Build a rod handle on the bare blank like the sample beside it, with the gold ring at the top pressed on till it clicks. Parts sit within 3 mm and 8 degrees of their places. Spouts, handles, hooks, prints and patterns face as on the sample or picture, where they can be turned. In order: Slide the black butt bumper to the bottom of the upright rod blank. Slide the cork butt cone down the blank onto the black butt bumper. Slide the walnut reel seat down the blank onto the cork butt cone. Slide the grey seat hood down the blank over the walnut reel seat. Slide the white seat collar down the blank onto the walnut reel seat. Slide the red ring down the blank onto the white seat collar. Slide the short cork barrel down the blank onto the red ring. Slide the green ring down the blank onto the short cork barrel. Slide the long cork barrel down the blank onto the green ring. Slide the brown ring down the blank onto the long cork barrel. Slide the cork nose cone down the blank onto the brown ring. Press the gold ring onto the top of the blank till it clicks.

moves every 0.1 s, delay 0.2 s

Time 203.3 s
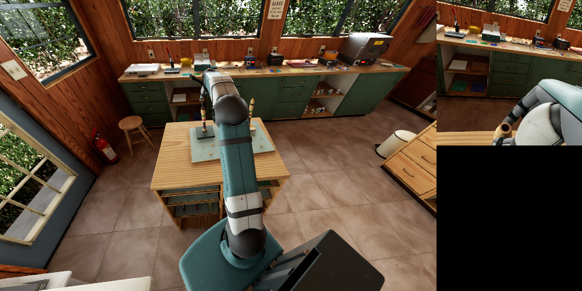C545 R474606460455588518537500593009t515530624i515564625m507545563e506553336

hold
R500501500
R500502500t500513496i502488497
R500507500t500519494i502483495
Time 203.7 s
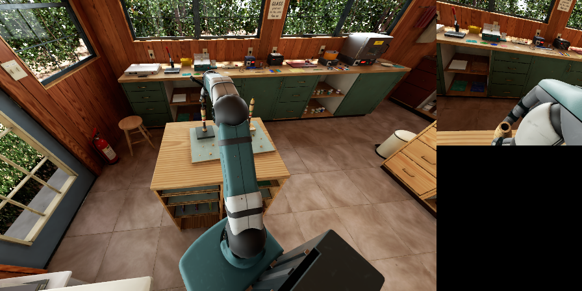C545 R474607460455588518537500593009t516530624i515564625m507545563e506554336

R500514500i502482494
R500523500i503481494
R501528501
R501524501
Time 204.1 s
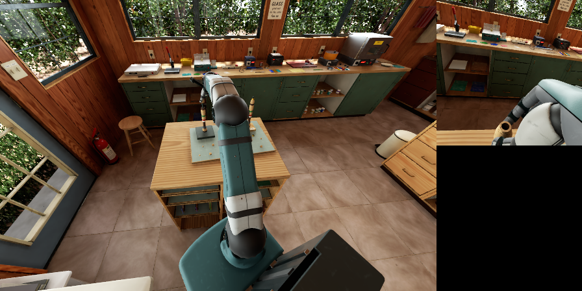C545 R474609460455587518537500593008t516531624i515564625m507545563e506554336

R500517500
R500510500
hold
hold
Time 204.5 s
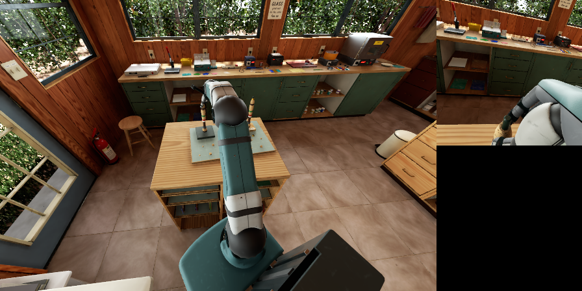C545 R474618459455587518537500593008t516531624i516564625m507545563e506555337

Rt501517494i502484495
Rt500505499i500498500m500500502
Rt499485503i499518503m500499505
Rt498467501i499531501m500499508
Rt500461498i500536497m500499508
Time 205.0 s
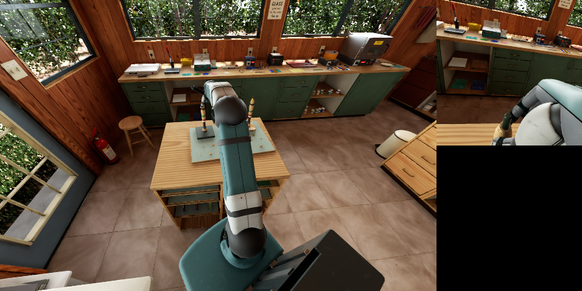C545 R474618460455587518537500593010t516530624i516565626m507545564e506555338

Rt501471496i501525495m500500506
Rt501486497
Rt500494499
Ri500501500
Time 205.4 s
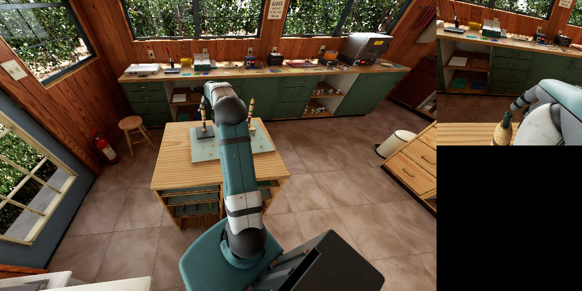C545 R474619459455588518537500593067t515491624i516603624m507543573e506555338

R502499499t500513501i499485502
R508499497500501500500t500516500i499481497
R517500494500503500500t500514498
R530504491500505500500t500510492i501487483
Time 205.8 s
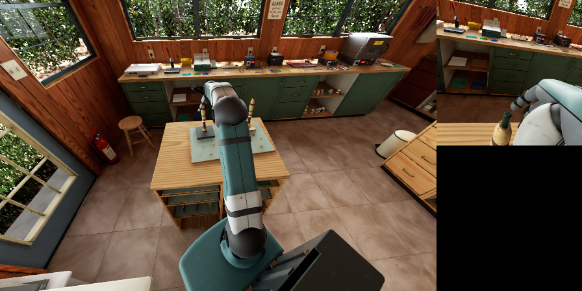C545 R475619459455588518537500593060t515496624i515596625m507544574e506555337

R541508488500506500500t500512485i501489486
R547512488500507500500t500510486i501490490
R549516489500508500500t501511490i501491497
R549520489500509501500t500504497i500500499
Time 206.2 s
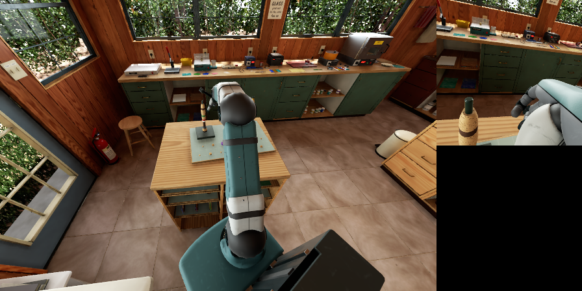C545 R489621455456587522544500590032t516513613i516577609m507544574e510551333

R549521490500509501500t501505498i501496499m500500499
R549522491500509500500t501504499i501497500m500500501
R549523491500509500500
R549524491500509500500
